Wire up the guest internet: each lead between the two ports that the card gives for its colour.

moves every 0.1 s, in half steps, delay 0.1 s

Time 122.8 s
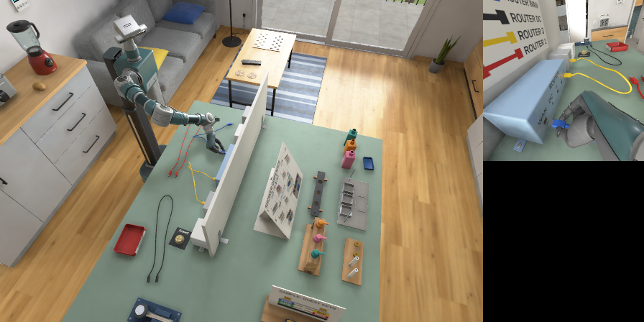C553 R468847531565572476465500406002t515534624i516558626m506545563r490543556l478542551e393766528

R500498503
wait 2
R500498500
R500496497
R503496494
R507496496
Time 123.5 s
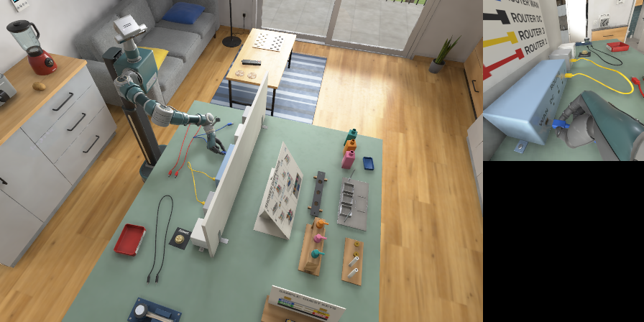C553 R469847530565572476465501406002t515534624i516558626m506545563r490543556l478542551e393766528

R511498498
R513498499
R513498499
R511498500
R508500500
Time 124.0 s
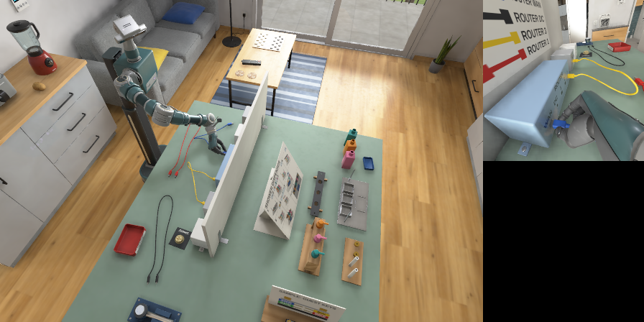C553 R472847529565572476465500406002t514535624i516558626m506545563r490543556l478542551e394766529

hold
hold
R508500500t506527488i506472486
R513500502t506531486i507468483
R515502502t506532485i507467482
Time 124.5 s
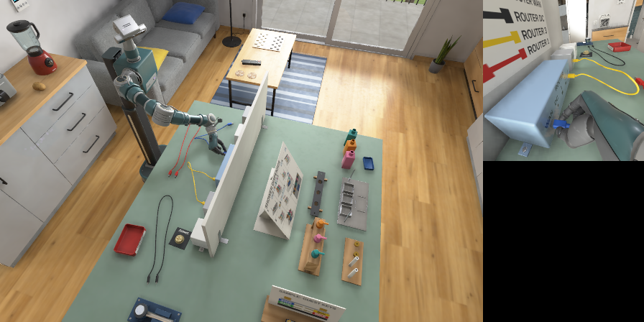C553 R472847529565572476465500407001t513535624i516558626m506545563r490543556l478542551e394766529

R520502504
R523504504
R523504504
R521504502
hold
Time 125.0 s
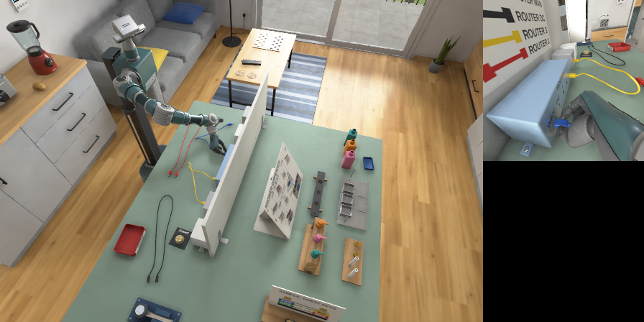C553 R473847529564572475464500407000t511538623i515560626m506545563r490543556l478542551e395767530

hold
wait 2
R520504504t508530485i508463480
R524502505t508531485i508462480
R525502507
R527502508
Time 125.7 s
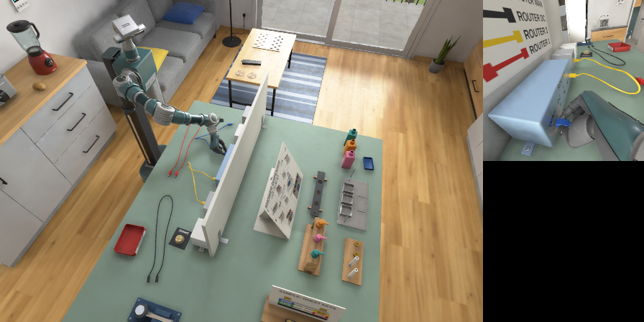C553 R474847529564572475464500407000t510540622i515562626m506545563r490543556l478542551e396767531

hold
hold
hold
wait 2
R522502507
R524502508
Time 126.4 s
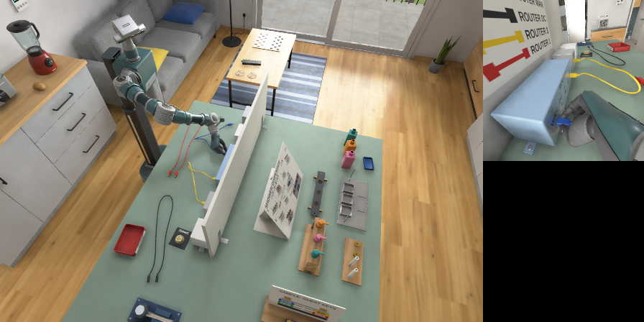C553 R475847530564572475463500407000t509542621i515564627m506545563r490543556l478542551e397768532

R525502509
R524502511
R524502511
hold
hold
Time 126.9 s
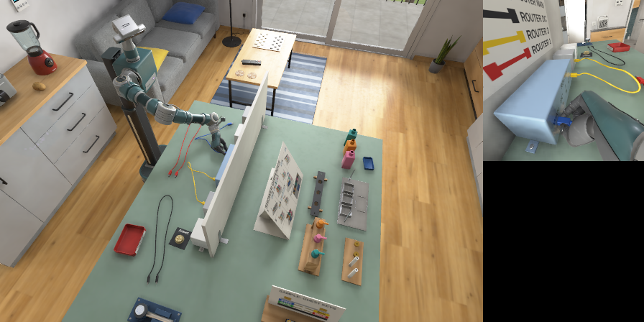C553 R476847530564572474463500407000t509544621i515566627m506545563r490543556l478542551e397768533

hold
hold
R510500502t505513495i504476493
R500498500t500499500i500499500
Ri500501500
R501498501t500499500i500501500
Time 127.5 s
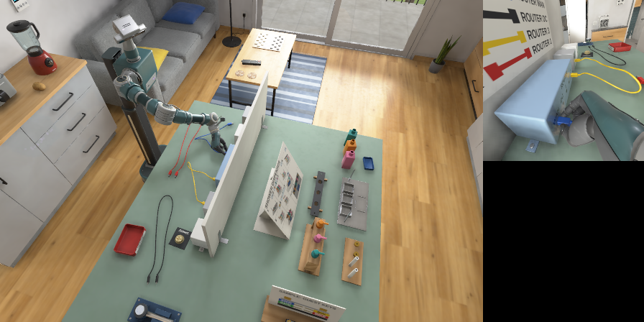C553 R476847530565572475464500407000t509543621i514568627m506545563r490543556l478542551e397767532

R496496504t500498500i500500499
R493492504t500497500i500500499
R487484507500500500500t502491502i500501499m500499504r500498504l500499503
R480476508t504489503i501498499r500499503
R471466513t505490503i501497499m500499505r500498507l501498506
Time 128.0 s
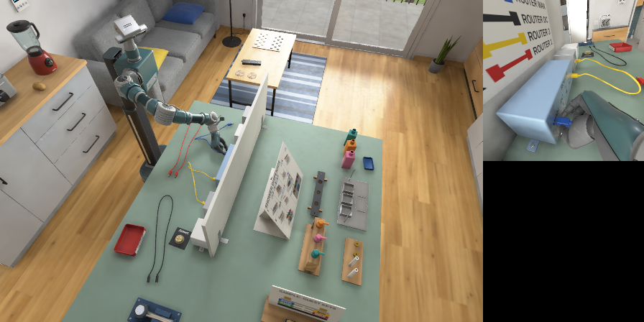C553 R474844531565572476465500406007t511535622i514571626m506544565r490542559l478541553e395765530

R467458517t504494502i501496499r500499504l500499504
R468458530500494500500t502496501m500498504r500500504l500500503
R473464544500486500500i500498500m500500506r500500502l500500502
R479478563500478500500i500498500r500500502
R484488577500472500500
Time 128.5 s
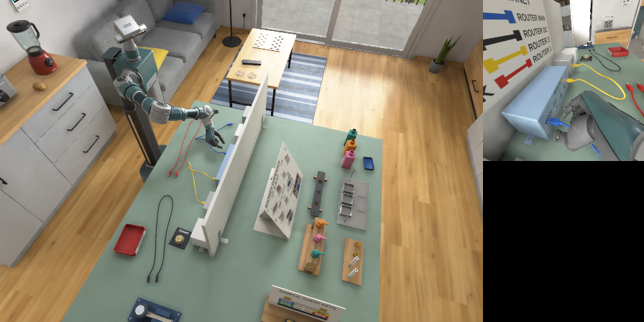C553 R467836538566572480470501404012t514528624i515567626m506542572r490541564l478540558e392759527

R488498590501468501500m500501502r500500502l501500501
R491500596501466501500r500499501e515490516
R492500597501464501500r500499501e519490523
R492500597500464503500l500499501
R491502593500464503500
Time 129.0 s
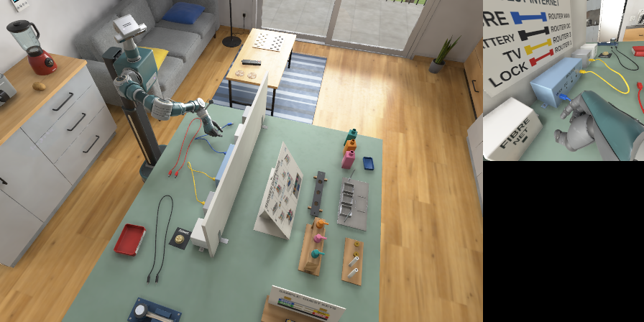C553 R465835561568573500499501400012t514528624i515566626m506544574r490540566l479540559e395756530

R492502592501464501500
R492512589501466501500
R494520588499466501500
R494526579499468501500
R495528568500472500500
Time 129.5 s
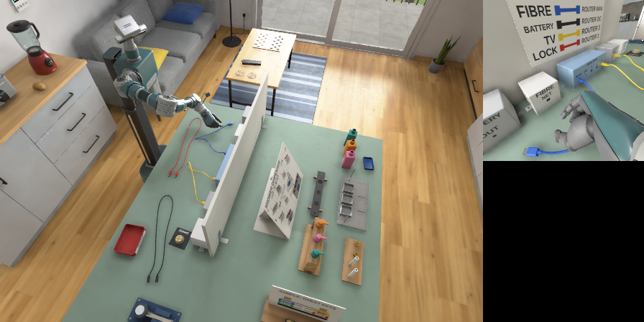C553 R463839586563574522531501405012t514528624i515566626m506544574r490540566l478539560e401758538

R495522548501480501500
R496516531501488501500
R498506515500494500500
hold
hold
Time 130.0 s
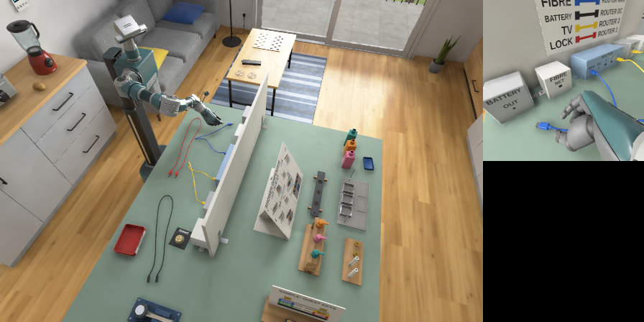C553 R462842593560575529541502409012t514528624i515566626m506544574r490540566l478539560e402761540

hold
hold
hold
R500500500
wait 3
R507504505497498503500
R518510508495498507500
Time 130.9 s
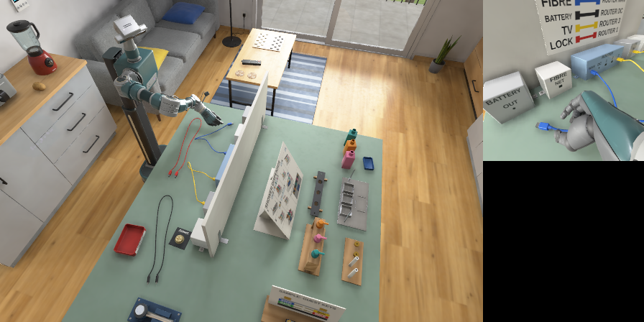C553 R463843593560575529541502409012t514528624i515566626m506544574r490540566l478539560e402761540

R535520514494496511500
R545528519491494514500
R543532517491494514500
R535532514493496510500
R521528511e508528514
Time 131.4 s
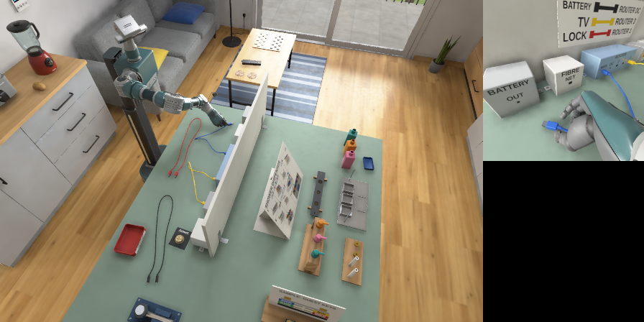C553 R473850596550582526545501411012t514528624i515566626m506544574r490540566l478539560e407763548

R510524507499498501500
R504518504e496530493
R503508503e496524493
Re496518493
R500500503
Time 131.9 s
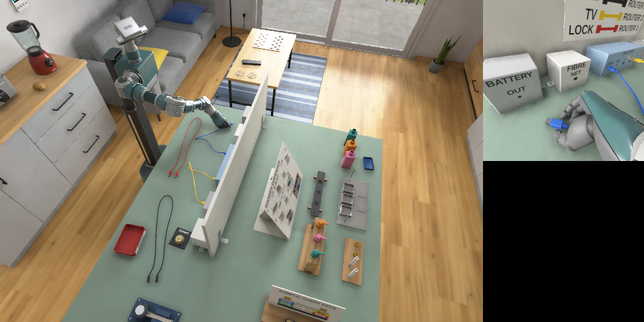C553 R474854597549583526546500411012t514528624i515566626m506544574r490540566l478539560e407769548

hold
hold
R503500506t501503500i500497500
R504500507501500499500t500505500i500495500
Rt500505500i500495500
R500498503t500505500i500494500
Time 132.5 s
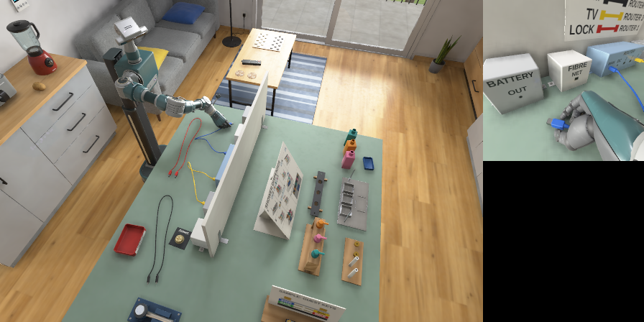C553 R475855598550583526546501411008t515530624i515564626m506544574r490540566l478539560e407770548

R499494501t500505500i500494500
R499488501500502500500t500501500i500498500
R497478497501508499500t501509497i502490496m500500498r500500499l501501499
R495468488500516497500t502518493i503482492m500500497r500500497l501500497
R495458477502526496500t503525490i504477490m500500497l501500497
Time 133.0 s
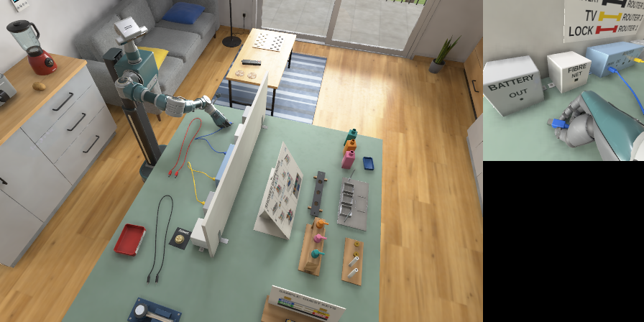C553 R475852597551582526544501410003t515533625i516559626m506544574r490540566l479539559e407769547

R497454467502536493500t503524490m500500497r500500497l501500497
R497462456500546492500m500500497r500500497l501500497
R498474448500552492500i499477489m500500497r500500497
R498488442500552492500t507521492i498476489m500500497r500500497l500500498
R501498439500552489500
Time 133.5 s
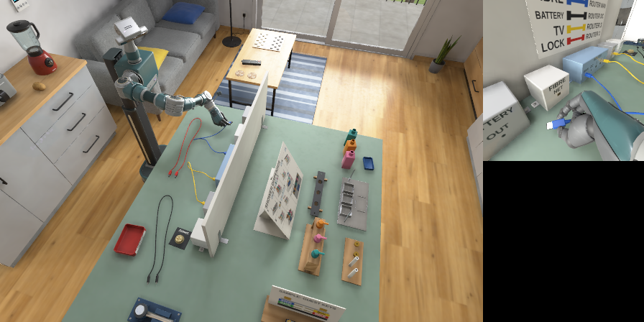C553 R475843587561579508512500401000t511537623i522558626m506544569r490540561l480539555e406767547

R499508443499546490500t510521492i499476489m500500497r500501497l500501498
R500512453497540491500
R500510467497528494500i502477489m500500497l500501498
R499508482499518496500
R497504491499510499500t502523491i504478491m500501498r499501499l500501499
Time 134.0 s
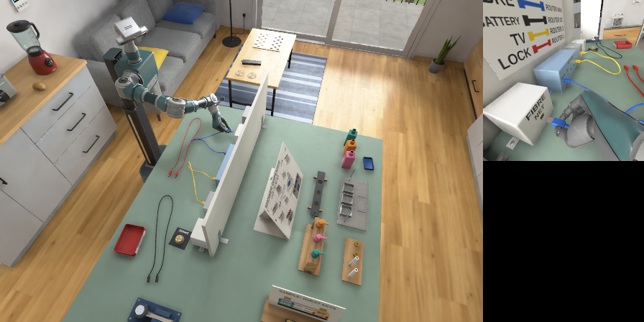C553 R475845572565574483474500403001t519535624i516558625m506544565r491541557l479540552e407773549

hold
hold
Ri503477490r500502499l500501500
hold
hold
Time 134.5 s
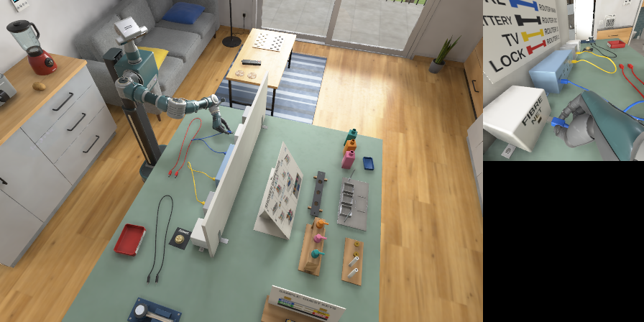C553 R475845571565574481471500404001t518535624i517559626m506545563r490542556l478541551e407773549

hold
R504502502497498506500t500522491
R510506499494498511500
R517510498491496517500
R520510498489496518500
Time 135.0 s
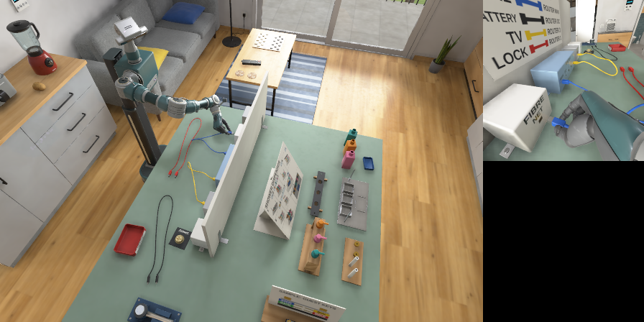C553 R477846571561576479472496404001t518535624i516559626m506545563r490543556l478542551e408773550

R516506499492496512500
R511502500497498506500
hold
hold
hold
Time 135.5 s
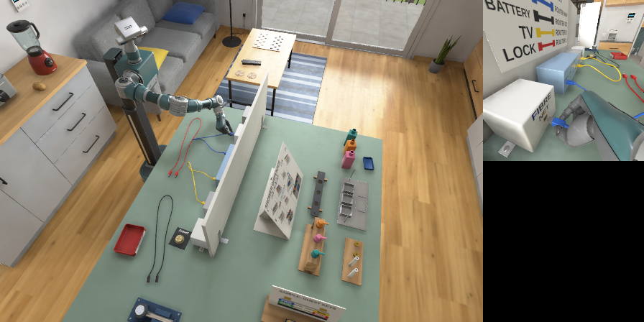C553 R480848570556580477475490404001t518535624i516559626m506545563r490543556l478542551e409774554

R503500500t499522491i504476489
R507498499
R510498499
R513498499
R513498499t508521492i499476489
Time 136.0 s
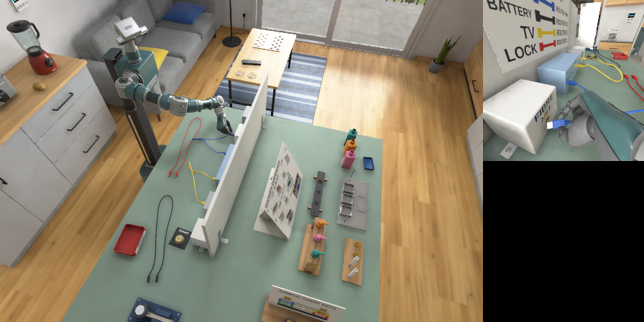C553 R482848569556580477475490404000t510537623i521558625m506545563r490543556l478542551e410774555

R513498499
R511498498t513520492
R513500496
Rt516520492
Rt518520492
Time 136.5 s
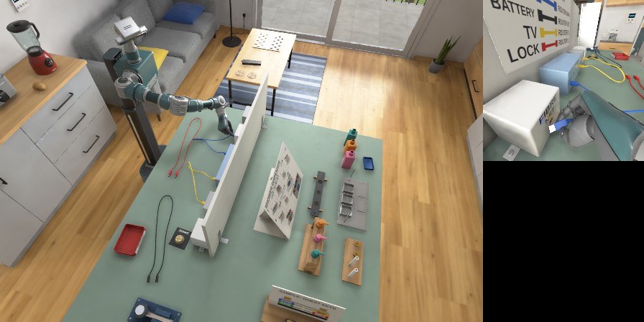C553 R484848568555580477475490404000t506538622i519558625m506545563r490543556l478542551e410775556

hold
R508500500499500499500t519520492
hold
hold
R508498500
R506498500
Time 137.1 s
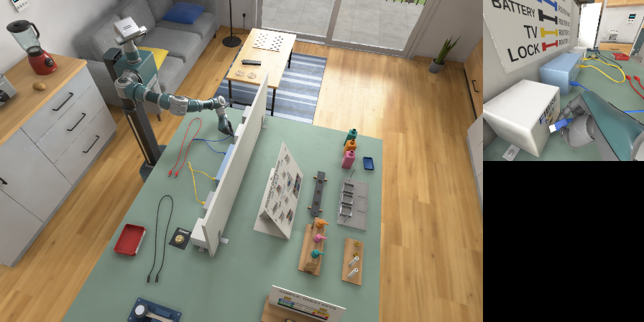C553 R484848568555580477475490404000t507538622i519559626m506545563r490543556l478542551e410775556

R501498501
R496498504
R491498505
R487496504
R486496502t516522491
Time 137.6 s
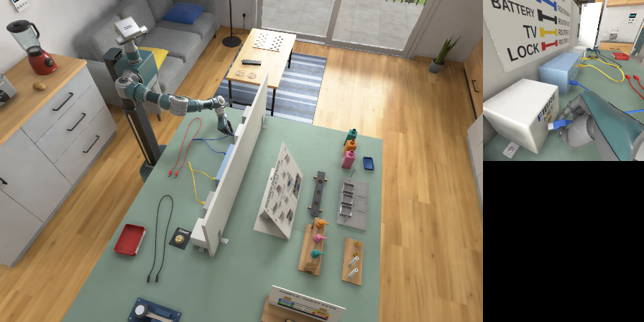C553 R482848570556580478476490404001t512536623i519559626m506545563r490543556l478542551e410775556

R486496502
R484498504t507523491i502476489
R487498504t500522492i502477490
hold
Rt495520492i504478490
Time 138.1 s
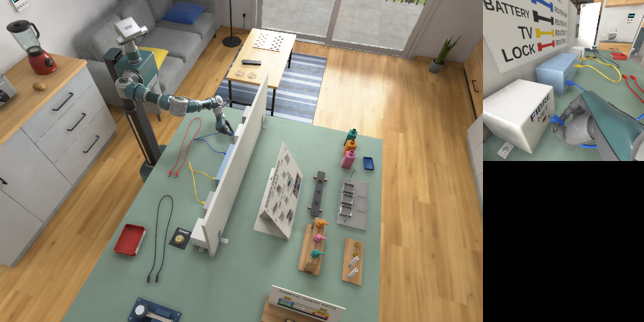C553 R479847569556580477475490404000t527536624i516558625m506545563r490543556l478542551e409774554

hold
Rt494520492
hold
Rt494521492i502476489
R498500504
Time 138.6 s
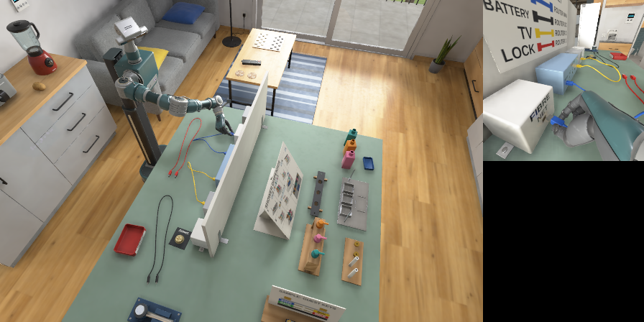C553 R479847569556580477475490404001t523535624i518559626m506545563r490543556l478542551e409774554

hold
hold
R497498503
hold
hold
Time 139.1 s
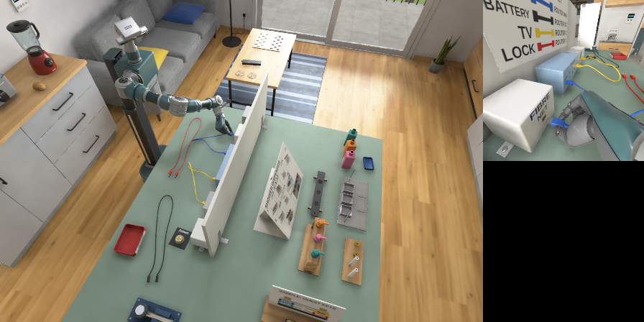C553 R479848570556580477475490404002t518535624i518558626m506545563r490543556l478542551e409774554

R501498501497498500500
R503498500494496500500
R504500502494494500500
R503500503494494500500
hold
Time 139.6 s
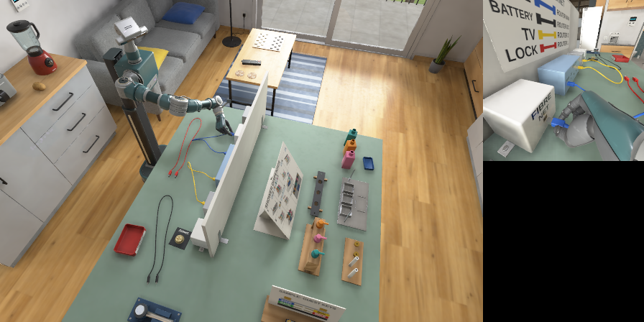C553 R480848570557579476478487403002t518535624i518558626m506545563r490543556l478542551e409774554

hold
R499498501
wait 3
R499498501
R499496499
R500496497
hold
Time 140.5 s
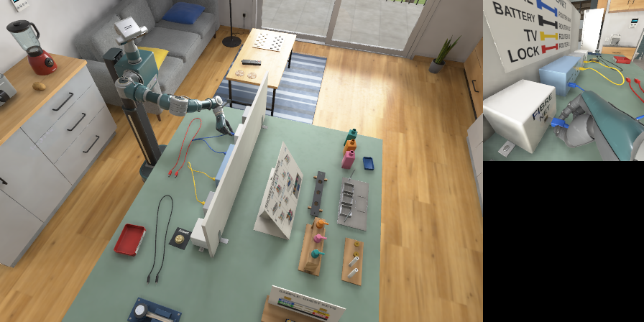C553 R480847569557579476479486403002t518535624i518558626m506545563r490543556l478542551e409774554

R500498500
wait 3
R501498501
R503498500
R506500500
R508500500
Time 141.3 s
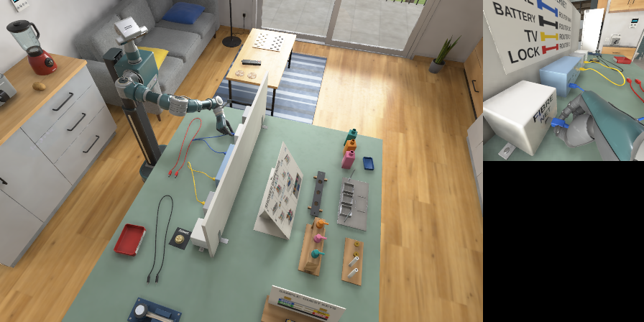C553 R481847569557579476479486403002t518535624i518558626m506545563r490543556l478542551e409773554

R508500503
R508498503
hold
hold
hold
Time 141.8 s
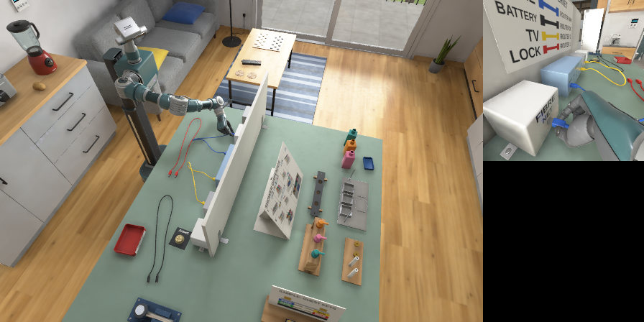C553 R482847568556579476479486403002t517535624i517559626m506545563r490543556l478542551e410774555

R506498503506498497500
R506498503512498495500
R506496503516498494500
R504498504514498495500
R504498504510500496500
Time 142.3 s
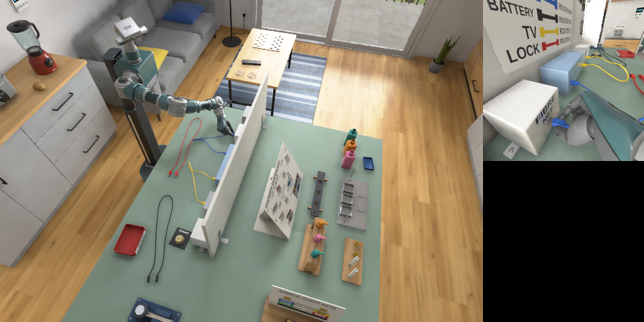C553 R482847569559579483479494402002t517535624i517559626m506545563r490543556l478542551e409774553

hold
hold
R508498506t502526489i504472486
R514500506t503530486i505469483
R518502508i506468483
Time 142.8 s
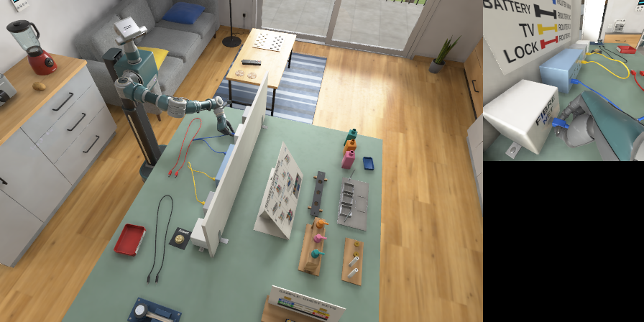C553 R483847569559579485478497402001t517535624i516558625m506545563r490543556l478542551e408774552

R519502509
R521502508
R524502508
Rt503531485
R520502506
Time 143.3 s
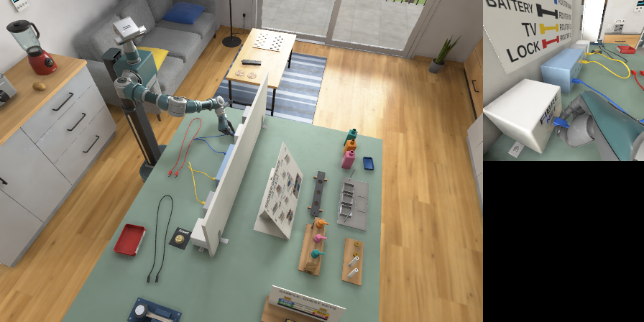C553 R484848569559579484477497403001t515537623i515560625m506545563r490543556l478542551e409775554

hold
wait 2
R521502502t505531485i508464482
R523500501t505531484i508464481
R521500499
hold
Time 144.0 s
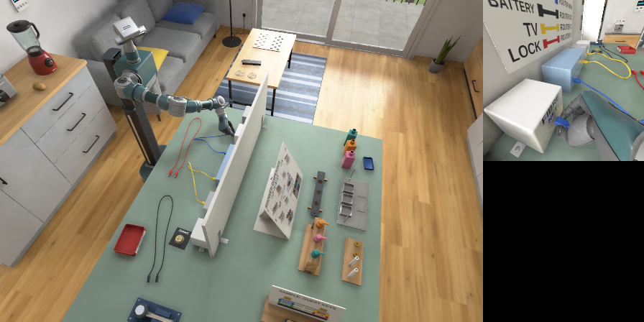C553 R485847569559579484478497403000t513538623i515562626m506545563r490543556l478542551e409775554

hold
hold
hold
R523500501
R526498498
hold
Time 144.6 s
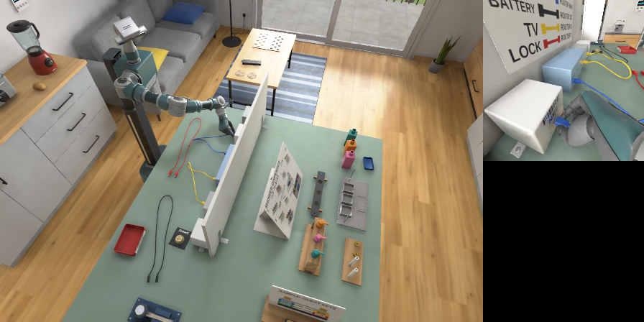C553 R485847569559579484478497403000t512539622i515562626m506545563r490543556l478542551e409775554

hold
hold
hold
hold
R507500502t504515494i504479493
R500498503t499500500i500499500
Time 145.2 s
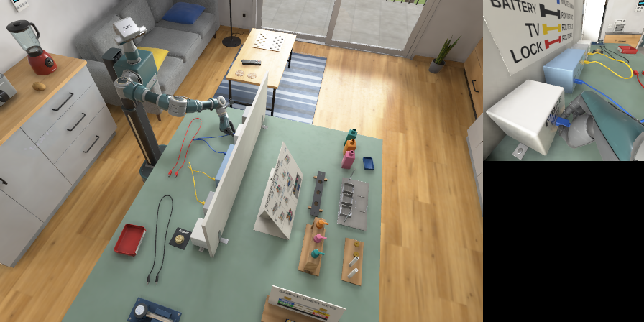C553 R486847569559579484478497403000t512539622i515563626m506545563r490543556l478542551e409774554

R500498503t500499500i500501500
R500498503t500499500i500501500
R494498503500502494500t500498500i500501499
R487496504500504489500t500497500i500501499
R483498502501508486500t500496500i499502499
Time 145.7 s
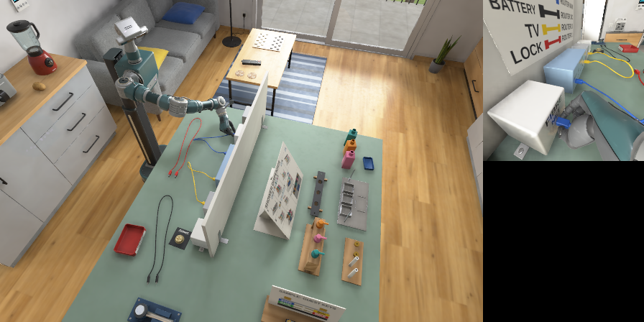C553 R486847569562577484477499403004t511536622i515566626m506545563r490543556l478542551e409774552

R484498501499508487500t500498500
R490498501500506492500t501497501i499500500m500499503r500499502l500499502
Rt502497501i500498500m500498504r500497504
Rt503497501m500498504r500498506l500499502
Rt502497501m500500506l501498503
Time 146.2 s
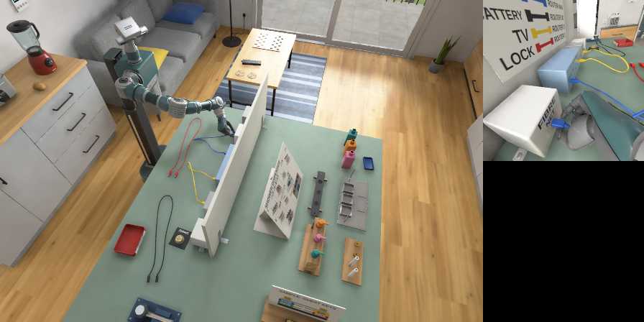C553 R484847568566573482473500404008t512532623i515567626m506543566r490541559l478541553e408775552

Rt502500501i500496500m500501508r500500506l501498507
R499500501t502503501i501494500l501499506
Ri501493500
Rt501504500i501493500
R499500501t500505500i500499500
